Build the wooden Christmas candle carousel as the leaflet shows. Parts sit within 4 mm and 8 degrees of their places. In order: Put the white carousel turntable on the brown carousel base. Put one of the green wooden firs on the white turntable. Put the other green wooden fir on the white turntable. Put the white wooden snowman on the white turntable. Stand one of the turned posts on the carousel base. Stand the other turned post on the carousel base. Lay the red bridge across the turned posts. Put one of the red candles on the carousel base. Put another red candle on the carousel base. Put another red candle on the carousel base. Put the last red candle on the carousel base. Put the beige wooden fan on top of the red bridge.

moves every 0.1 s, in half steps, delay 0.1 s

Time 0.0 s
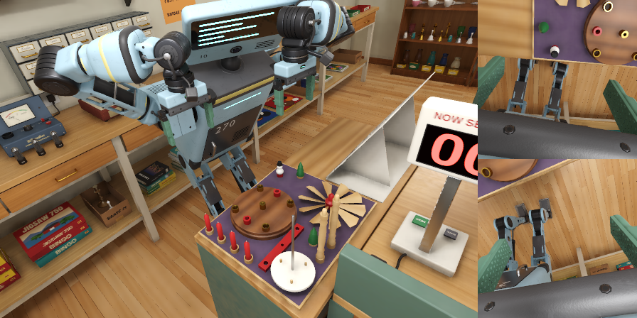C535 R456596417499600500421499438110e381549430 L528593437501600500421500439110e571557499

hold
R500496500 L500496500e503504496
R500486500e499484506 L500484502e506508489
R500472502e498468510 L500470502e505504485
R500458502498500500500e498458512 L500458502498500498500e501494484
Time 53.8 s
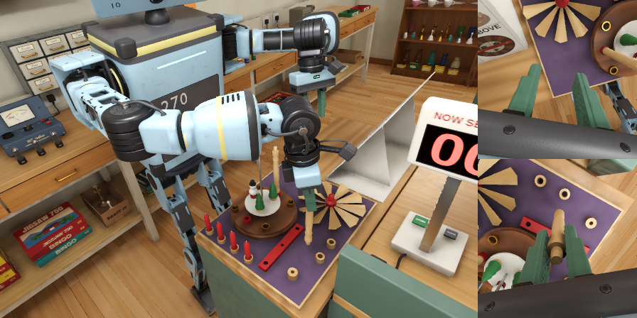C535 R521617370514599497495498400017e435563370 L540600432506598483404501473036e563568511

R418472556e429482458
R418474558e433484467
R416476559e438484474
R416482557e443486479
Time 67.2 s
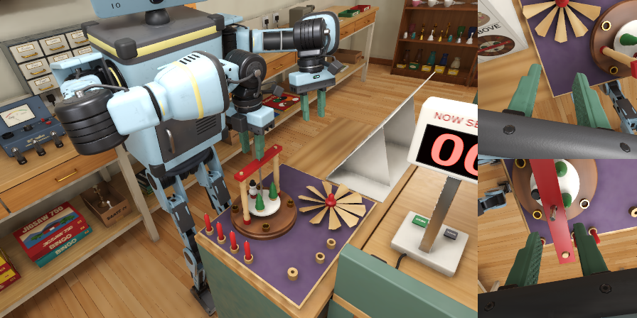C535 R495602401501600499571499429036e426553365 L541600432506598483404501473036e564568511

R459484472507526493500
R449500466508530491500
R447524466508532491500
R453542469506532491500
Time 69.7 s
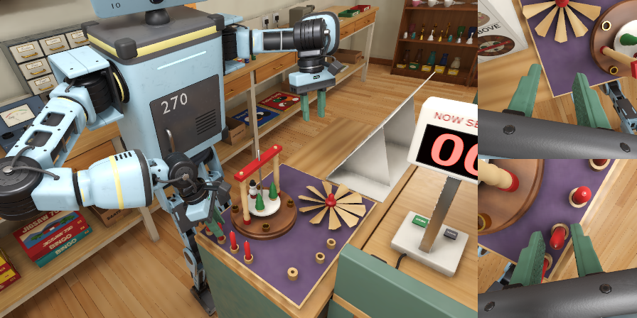C535 R469651383530595498495499400030e383580357 L540600432506598483404501473036e564568511

hold
hold
R500500500500500500470
hold
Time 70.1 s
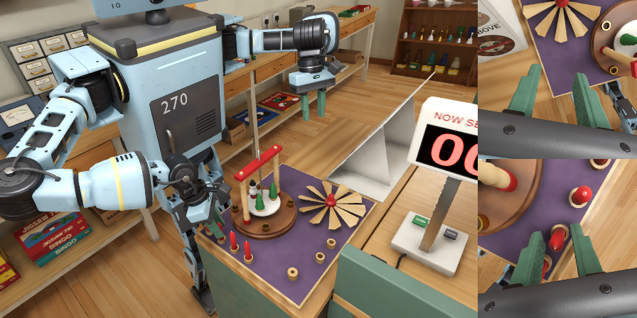C535 R469652383530595498495499400025e383581357 L540600432506598483404501473036e564568511

hold
hold
hold
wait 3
R500482500
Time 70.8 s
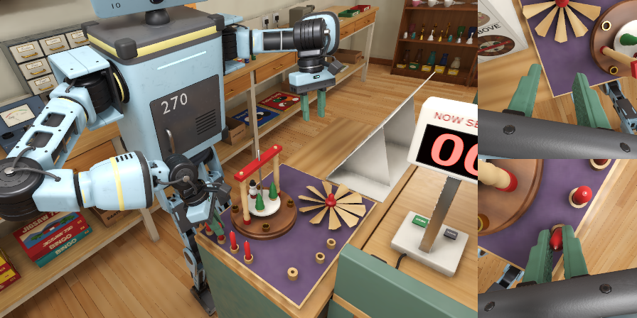C535 R469652383530595498495499400012e383581357 L540600432506598483404501473036e564568511

R500464502
R504448513
R509442528
R518442554
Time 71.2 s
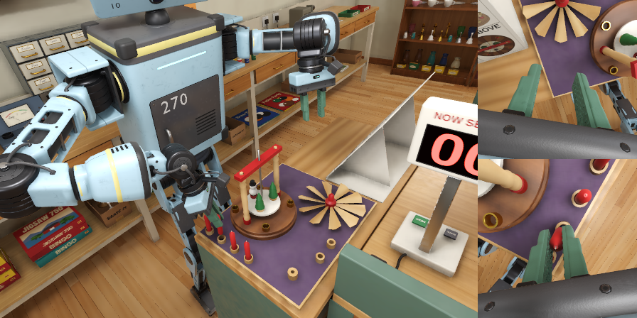C535 R470642386531595497495499400012e384577356 L540600432506598483404501473036e564568511

R526450576e564482498
R534474580e579492501
R538500570e580508507
R532524547e559520509
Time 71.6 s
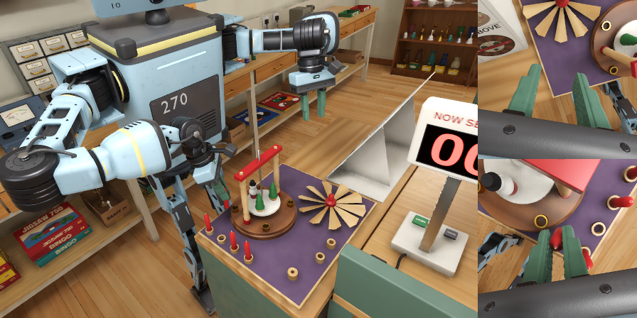C535 R476635401530595497495499400012e395575356 L540600432506598483404501473036e563568511

R520530522
R506522509
R502508502
hold
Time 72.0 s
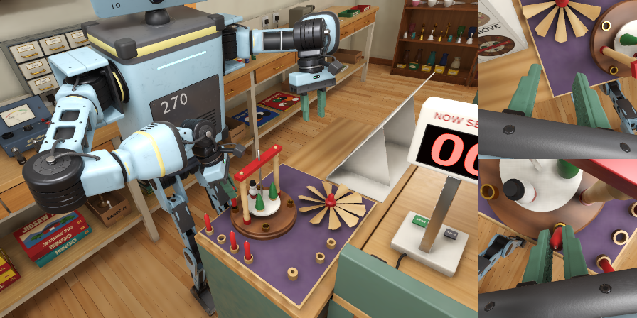C535 R479640405531595497495499400012e403579358 L540600432506598483404501473036e563568511

hold
R500506500
R500510500
R500510500
R500508500
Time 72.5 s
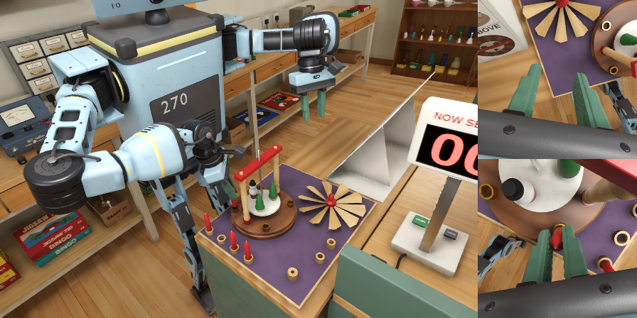C535 R480642405531595497495499400012e403580358 L540600432506598483404501473036e563568511

R500508500
R500510500
R500514500
R500516500
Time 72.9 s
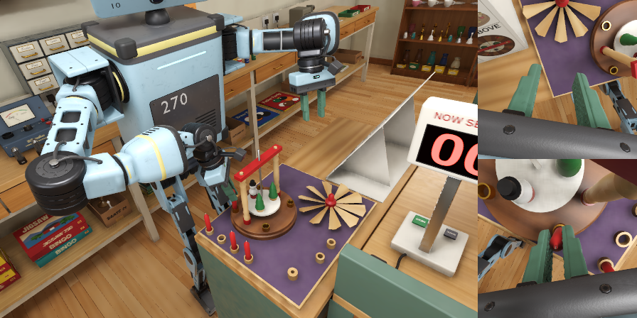C535 R480644405531595497495499400012e403581358 L540600432506598483404501473036e563568511

R500514500
R500508500
hold
hold
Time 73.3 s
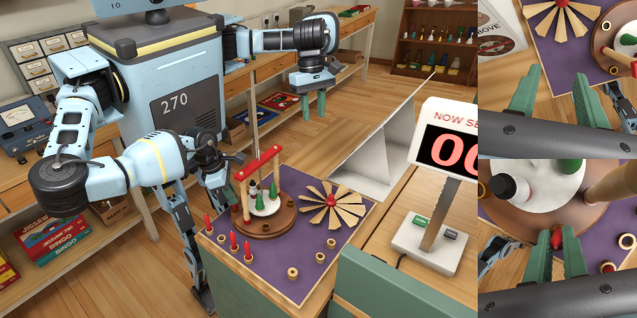C535 R480646405531595497495499400012e403582358 L540600432506598483404501473036e563568511

R500502500500500500514
hold
hold
hold
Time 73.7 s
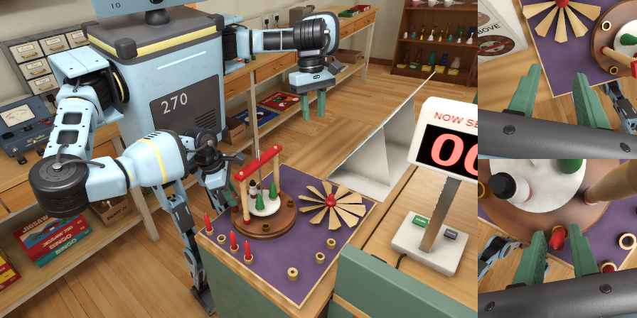C535 R480646405531595497495499400026e403582358 L540600432506598483404501473036e564568511

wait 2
R500478500
R498454498
R493440493500504500500
R483440481500506500504
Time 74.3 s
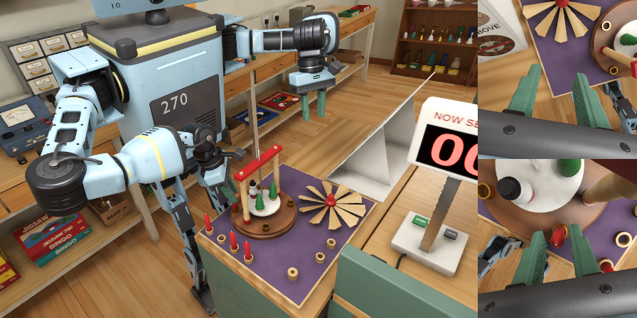C535 R480641405531595497495499400026e403580358 L540600432506598483404501473036e564568511

R470452454500510500500e447462488
R463468426500512500500
R477486404500512500500
R499502396500510500500
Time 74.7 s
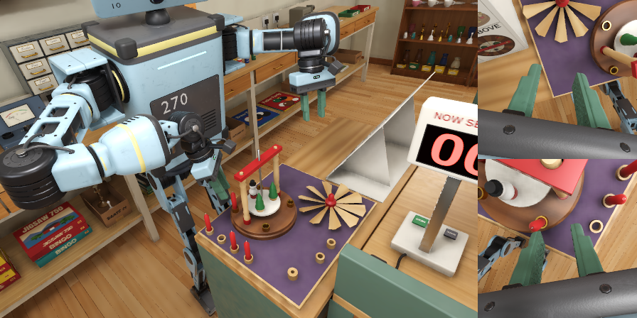C535 R473631393531595495487499401030e389572356 L540600432506598483404501473036e564568511

R514516393500510500500
R523526399500508500500
R538532420500506500500
R549536446500506500500e542510502
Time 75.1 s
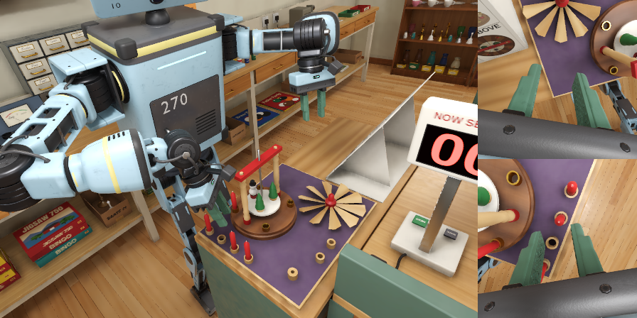C535 R477635371530595493480499402030e386574356 L540600432506598483404501473036e564568511

R553530475498504500500
R546522494498502500500
R528514503
hold
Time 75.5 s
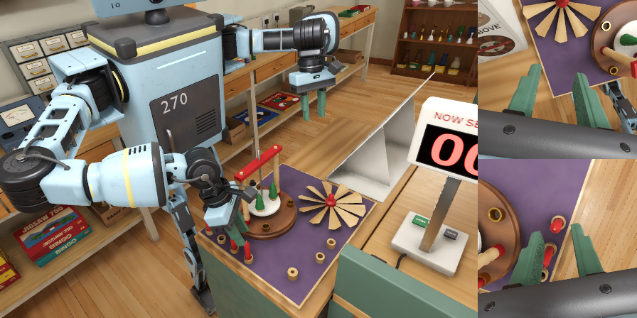C535 R486640366529595492478499402030e394576356 L541600432506598483404501473036e563567511

hold
hold
hold
hold
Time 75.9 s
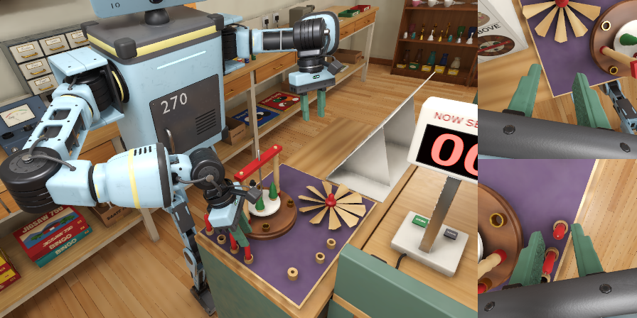C535 R487641366530595492478499402030e396576356 L540600432506598483404501473036e563567511

R500518500500502500500
R500538500
R500548502
R502548500
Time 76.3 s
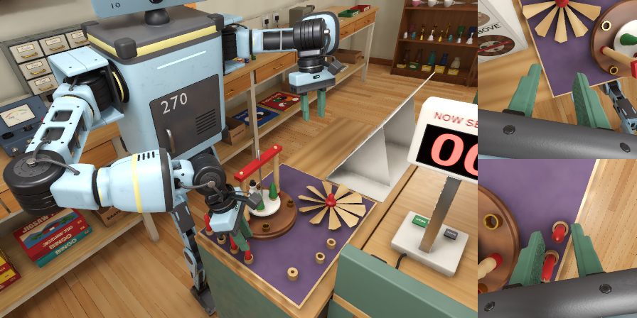C535 R487647366530595492477499403030e396579357 L540600432506598483404501473036e563568511

R500534500
R500520500
hold
hold
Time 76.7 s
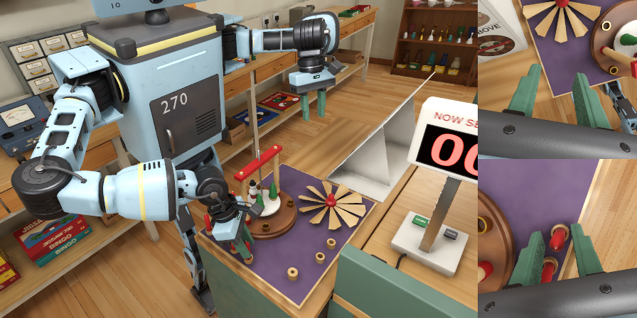C535 R487652366530595492477499403030e397582357 L540600432506598483404501473036e563568511

hold
R500500500500500500470
hold
hold
hold
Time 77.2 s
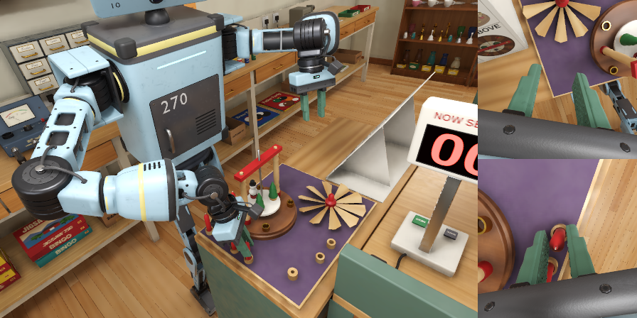C535 R487652366530595492477499403014e397582357 L540600432506598483404501473036e563568511

hold
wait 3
R500482500
R500462500
R500442500e495468493
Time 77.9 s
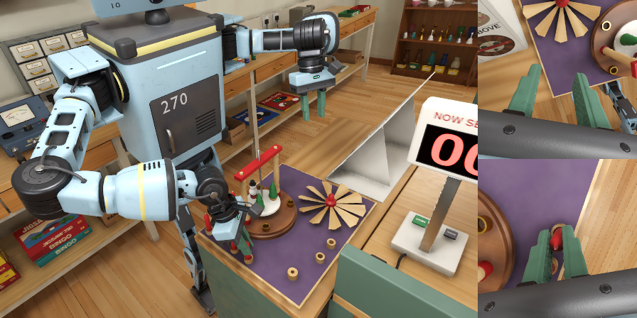C535 R487650366530595492477499403013e396580357 L540600432506598483404501473036e563568511

R500428502e495460493
R497410504e493456495
R497396506e493452497
R494394509e494452497
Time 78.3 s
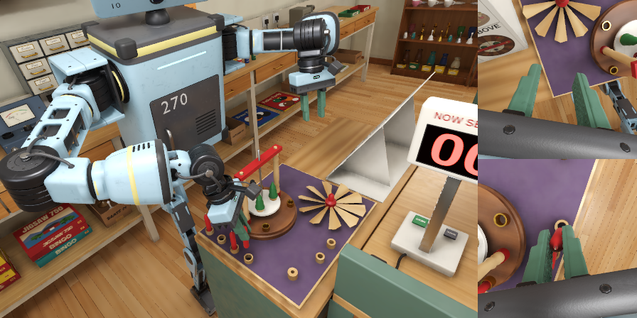C535 R487632366530595491477498403013e395571356 L540600432506598483404501473036e563567511

R493394513e496452497
R490396522e498452500
R486404532e498456502
R481428545e495466503
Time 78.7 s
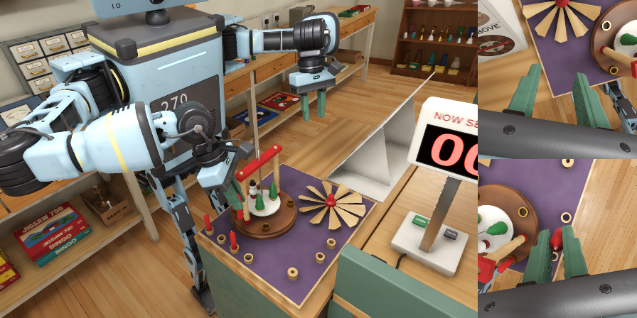C535 R485610370530595491477498403013e393561356 L540600432506598483404501473036e564568511

R475462556e495480503
R473502568e498496502
R471540578e504512499
R474562583e514522499
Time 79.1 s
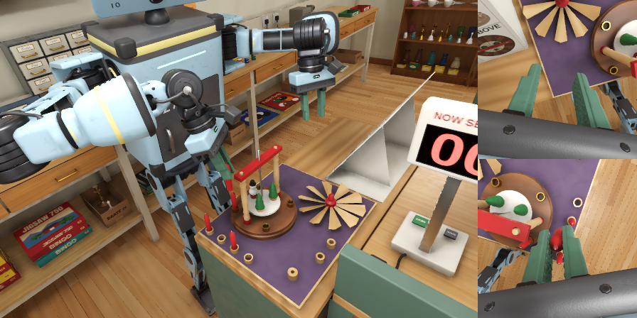C535 R479604383530595491477498403013e393559356 L540600432506598483404501473036e563568511

R482566582
R492564584
R506560589
R526546588
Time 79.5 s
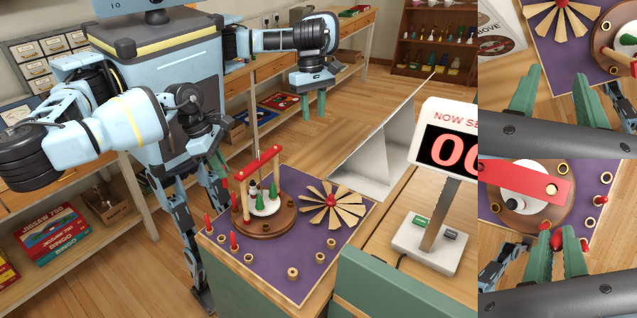C535 R476618402530595491477498403013e403566357 L540600432506598483404501473036e563568511

R547534586
R565534577
R574540563e598522541
R570552548e580528542
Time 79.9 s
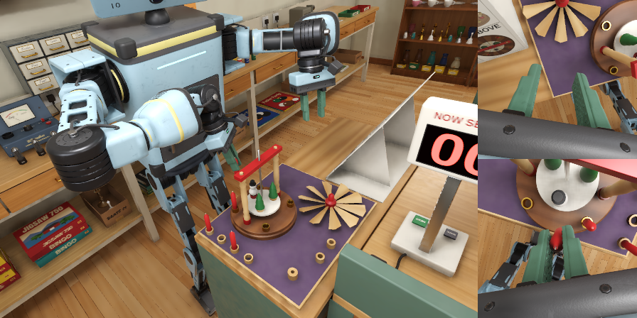C535 R488627419530595491477498403013e426571364 L540600432506598483404501473036e563568511

R563560534e558536537
R541554518e534534525
R521542506e516524513
R508524501
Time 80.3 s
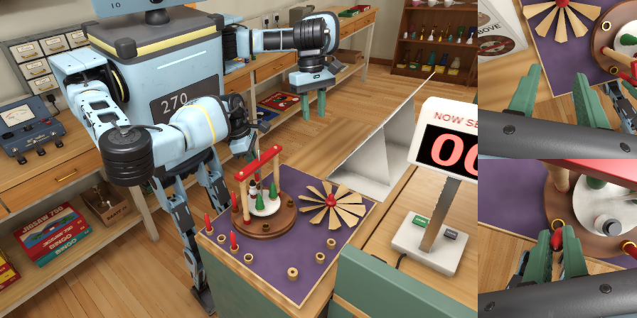C535 R499637426530595491477498403013e435576370 L541600432506598483404501473036e563567511

hold
hold
hold
hold
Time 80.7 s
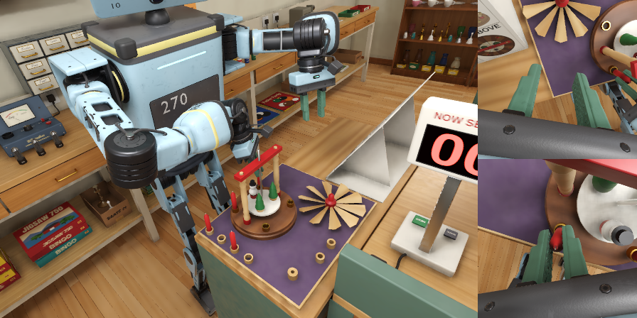C535 R500640426530595492477499403013e435578370 L540600432506598483404501473036e563568511

hold
R500500498
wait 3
R500506500
R500510500
R500510500
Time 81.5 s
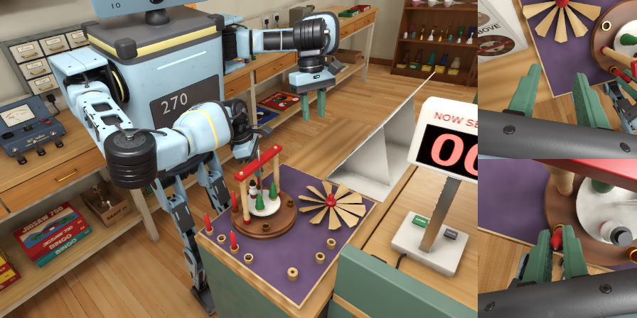C535 R500641426530595492477499403013e435579370 L540600432506598483404501473036e564568511

R500508500
R500510500
R500510500
R500514500
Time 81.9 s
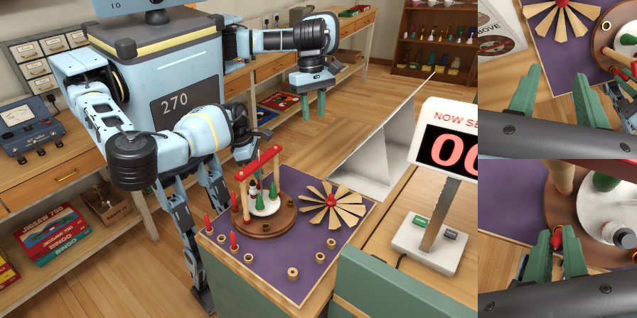C535 R500643426530595492477499403013e435580370 L540600432506598483404501473036e564568511

R500518500
R500514500
R500508500
hold
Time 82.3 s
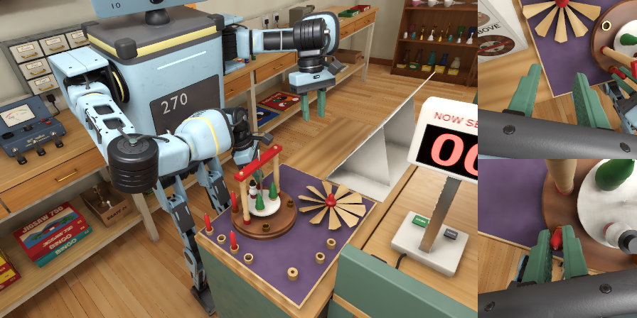C535 R500646426530595492477499403013e435582371 L540600432506598483404501473036e564568511

hold
R500502500502500500513
hold
R500502500500500500500
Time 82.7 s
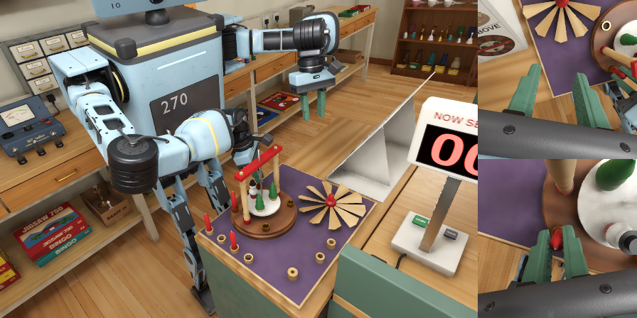C535 R500647426530595492477499403026e435582371 L540600432506598483404501473036e564568511

hold
R500498500
hold
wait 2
R500478500
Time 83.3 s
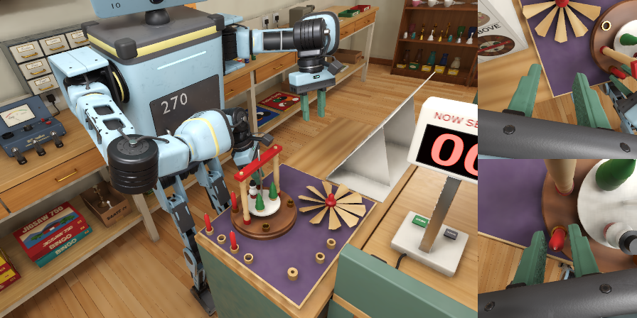C535 R500646426530595492477499403026e435582371 L540600432506598483404501473036e564568511

R498456500
R492444500500496500500
R482446499500490498500
R465450491499478496500e464464473
